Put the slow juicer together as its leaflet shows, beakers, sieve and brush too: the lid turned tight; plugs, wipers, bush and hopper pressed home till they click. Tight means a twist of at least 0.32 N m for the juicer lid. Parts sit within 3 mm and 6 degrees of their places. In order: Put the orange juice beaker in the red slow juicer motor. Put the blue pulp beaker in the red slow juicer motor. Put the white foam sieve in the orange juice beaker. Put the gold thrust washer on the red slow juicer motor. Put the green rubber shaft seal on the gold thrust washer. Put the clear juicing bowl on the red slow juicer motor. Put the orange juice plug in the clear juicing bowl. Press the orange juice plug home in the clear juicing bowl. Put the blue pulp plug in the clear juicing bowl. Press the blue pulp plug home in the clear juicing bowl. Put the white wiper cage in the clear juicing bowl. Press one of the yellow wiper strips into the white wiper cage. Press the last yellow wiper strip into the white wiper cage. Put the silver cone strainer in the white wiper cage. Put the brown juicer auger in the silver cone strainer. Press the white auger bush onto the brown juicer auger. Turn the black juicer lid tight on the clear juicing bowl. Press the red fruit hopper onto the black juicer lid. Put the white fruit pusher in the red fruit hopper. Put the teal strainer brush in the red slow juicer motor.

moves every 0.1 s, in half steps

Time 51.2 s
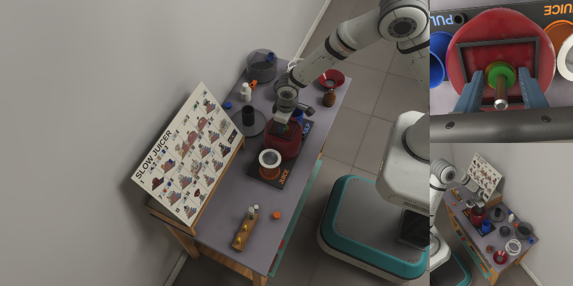C557 R541759421500600500452500412042e597627404

R500466500
R500450500
R501446498
R498444499
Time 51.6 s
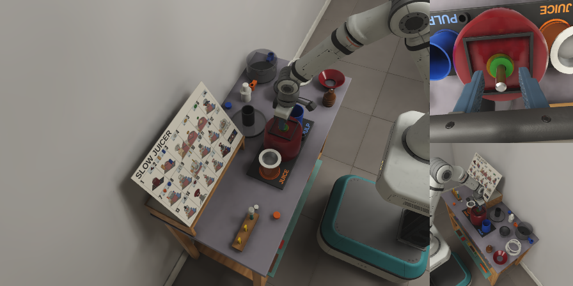C557 R541750420500600499452499412042e602623403

R498446503
R497450519
R491456542500500500484
R485474574
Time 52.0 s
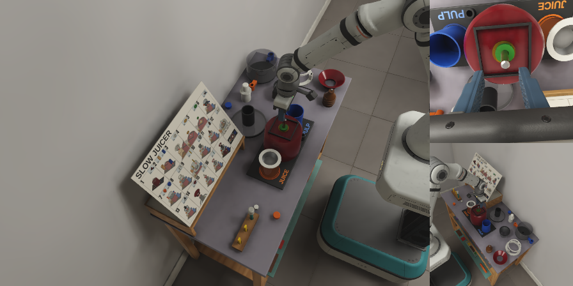C557 R540740424500600499452499412039e608620403

R479494597
R476512609
R476520609
R479524608
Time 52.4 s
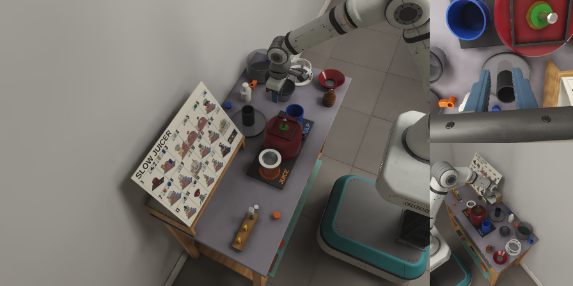C557 R536740442500600499452499412026e603625413

R477528607
R477532607503500499500
R475534606
R476536604
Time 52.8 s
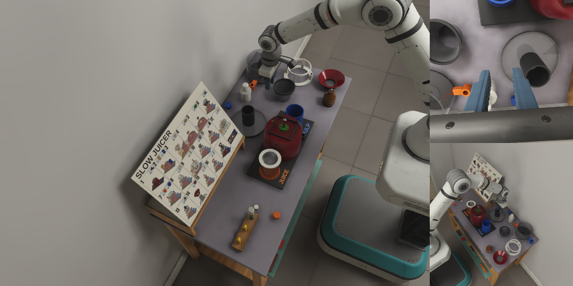C557 R531747467501600500452500412026e596636425

R476538604
R478540605
R476542604
R478542603
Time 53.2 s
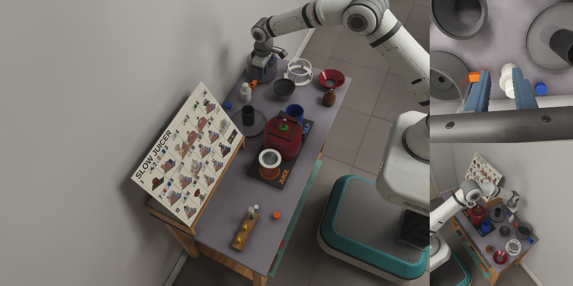C557 R526755488501600499452500412026e591651438

R479544601
R479544597
R479544589
R485538569
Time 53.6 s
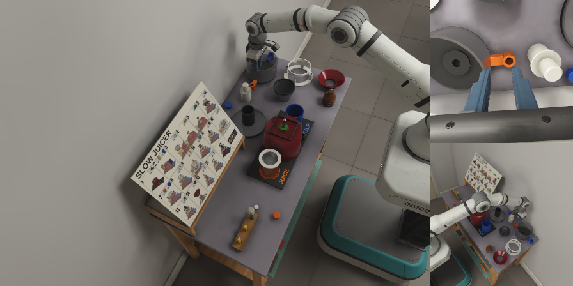C557 R522764508501600499452500412026e587672450

R490530544
R496514521
hold
R499498502
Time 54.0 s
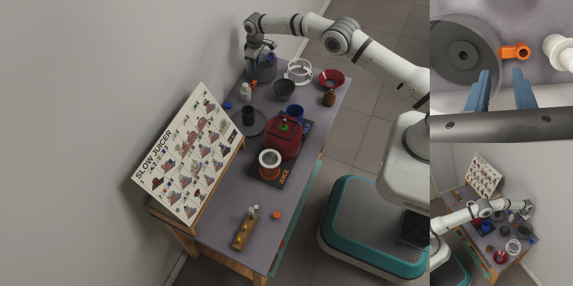C557 R521768514500600500452500412026e586682453

hold
hold
R500512500
R500526500
R500538500
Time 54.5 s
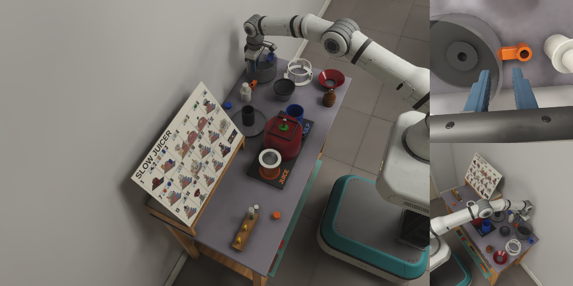C557 R521772514500600500452500412026e586683454

R500540500
R500536500
R500530500
R500518500
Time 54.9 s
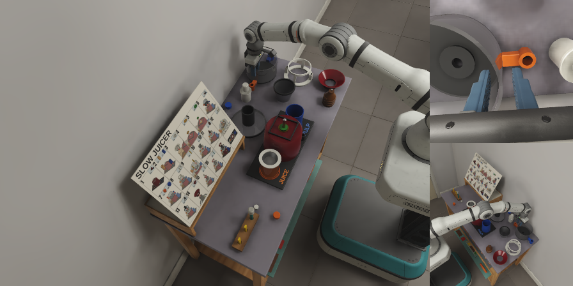C557 R521779514500600500452500412026e585688454

hold
hold
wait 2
R500500500500500500474
hold
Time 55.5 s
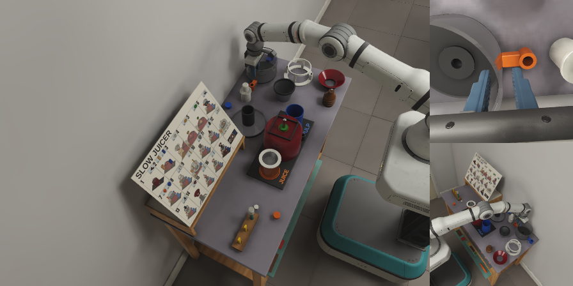C557 R521779514500600500452500412022e585688454

hold
hold
hold
hold
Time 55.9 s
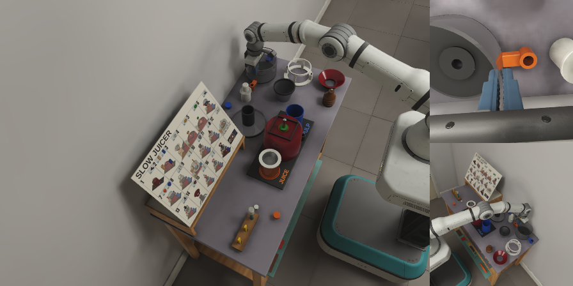C557 R521779514500600500452500412005e585689454

R501488498
R501470498
R500440493
R502412487
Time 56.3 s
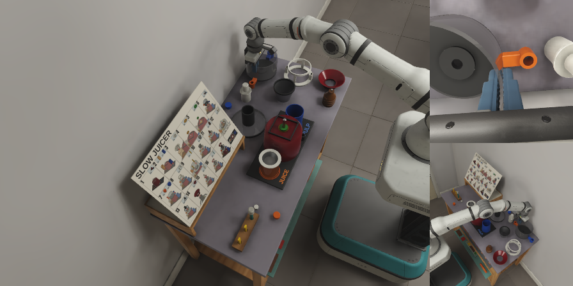C557 R521772513500600499452499413004e585685454

R503394471
R507392454
R509400436
R509410425
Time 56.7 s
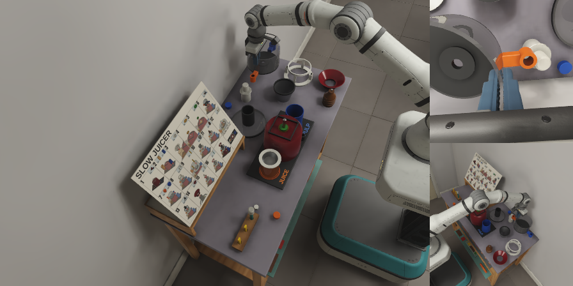C557 R522752503500600499451499413004e588665447

R509420415
R510428408
R512436402
R513442401
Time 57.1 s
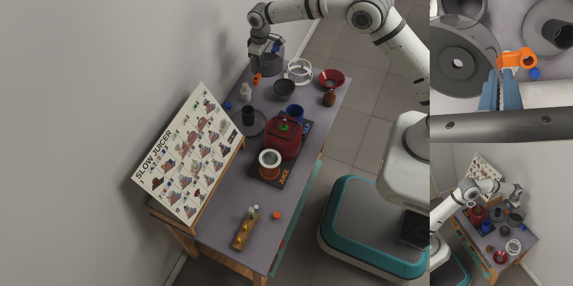C557 R524738484500600499452499412004e593645435

R514448396
R513452393
R512456391
R512460391
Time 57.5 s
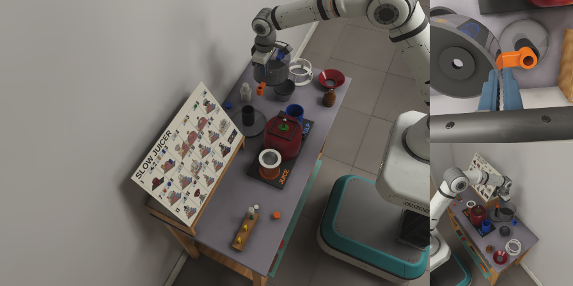C557 R526729463500600500452500413004e599632422

R512466391
R512468391
R512472388
R512476388
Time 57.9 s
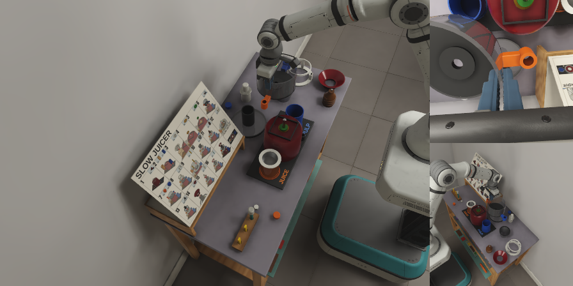C557 R528723440500600500452500413004e605623409

R513480386
R513482386
R514488389
R511494392
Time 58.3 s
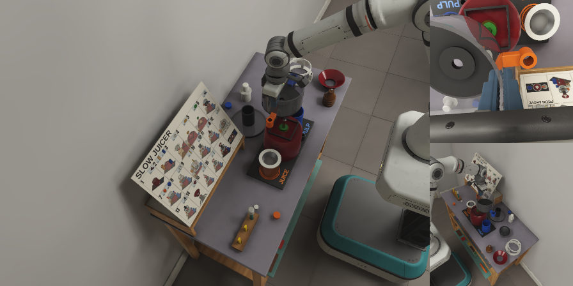C557 R531721417500600500452500413004e611618399

R509500410
R506508437
R504510464
hold
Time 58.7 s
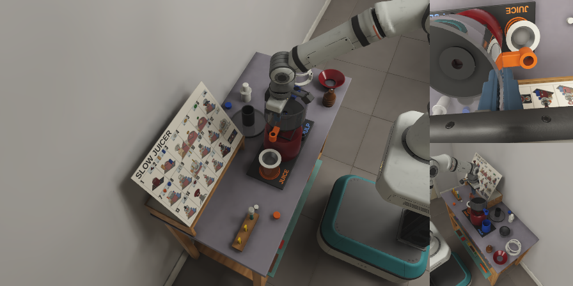C557 R532722405500600499452500412004e612616393

R501498496
R500496500
hold
hold
R501518503505502496500
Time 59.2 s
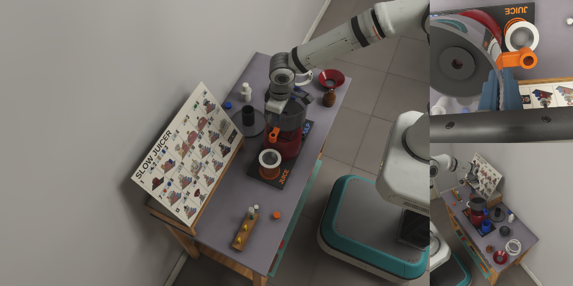C557 R532722405500600499452500412004e612616393

R499540502504502493500
R497560501504502491500
R497564501504500491500
R500556500504500493500
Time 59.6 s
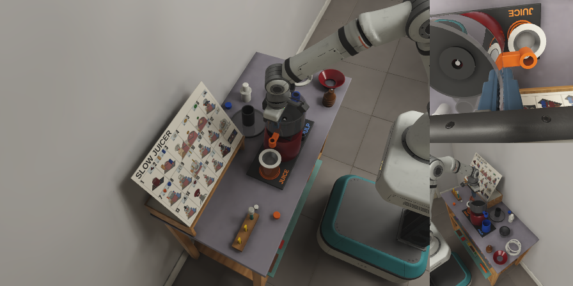C557 R531732405504600501451503413004e604621394

R499540497
R497520498
R494508498
R497502501502500501500
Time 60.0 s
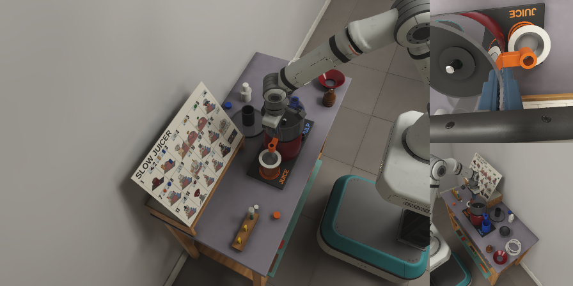C557 R531740405506600502451505413004e600623394

R504504501499500504500
R508506503499500509500
R508504503500500507500
hold
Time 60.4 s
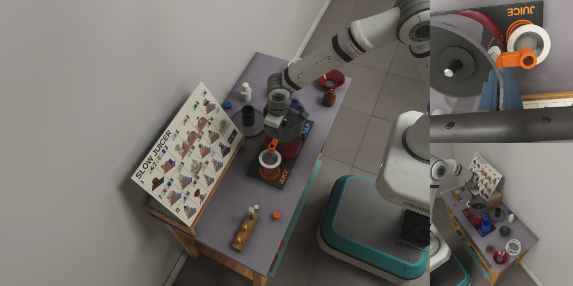C557 R532741405502600501451501413004e602622394

hold
R502498501
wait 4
R504498501
hold
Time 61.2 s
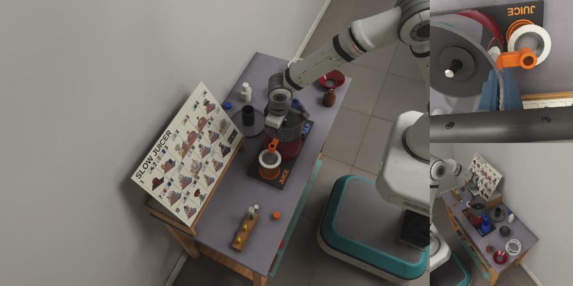C557 R532741405501600501451501413004e602622394

R503498499500500500500
R500498500
hold
R500502500500500500519
hold
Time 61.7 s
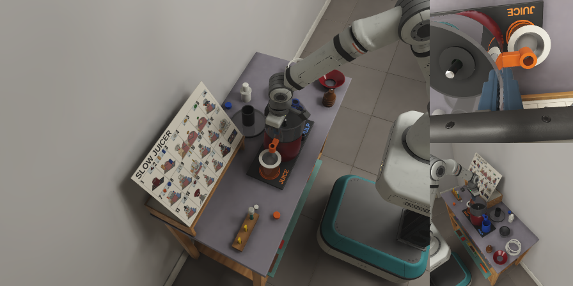C557 R532741405501600500451501413004e603622395

hold
hold
hold
hold
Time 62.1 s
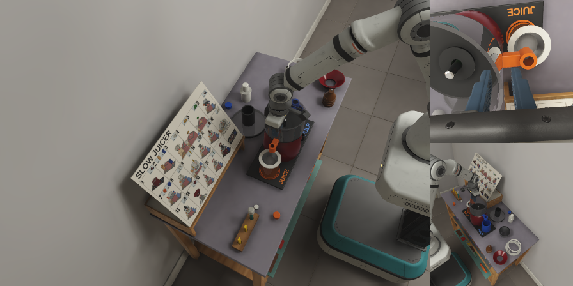C557 R532742405501600500451501413023e602622395

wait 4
R500498500
hold
hold
hold
R500482500
R500464500
R500448500
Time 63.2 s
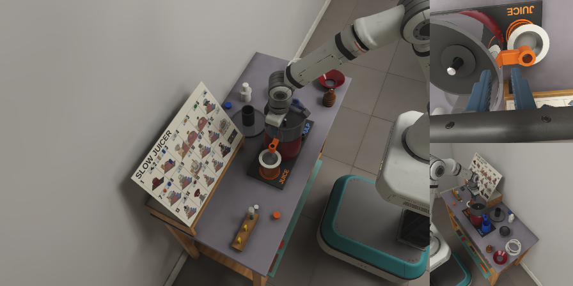C557 R532739405501600501451501413023e604621394

R502446497
R501452484
R498468467500500500519
R496498445
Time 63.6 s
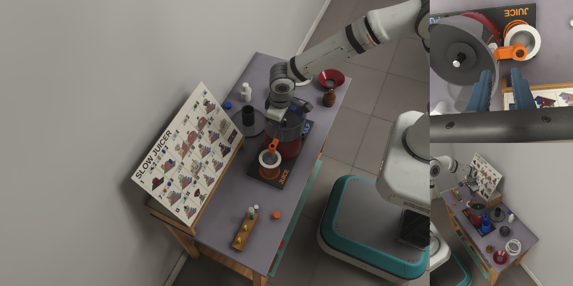C557 R532729403500600501451501413023e609618392

R495528427
R495554417
R493568416
R494576419500498500500
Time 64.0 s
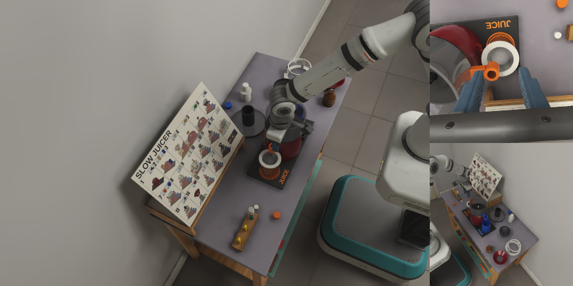C557 R531738386501600501451501413042e604621386

R494580422
R494580422
R495582425
R494582426
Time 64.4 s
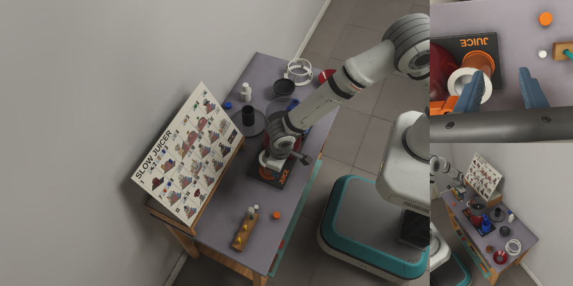C557 R530754370501600501451502413042e594628378

R495584427
R494586429
R496586430
R495582435
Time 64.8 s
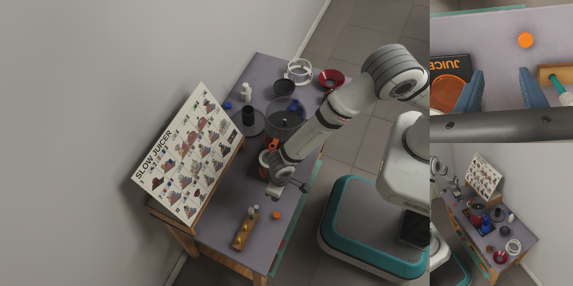C557 R529772356501600501451502413042e584639369

R495576442
R495562456
R497544472
R499522487
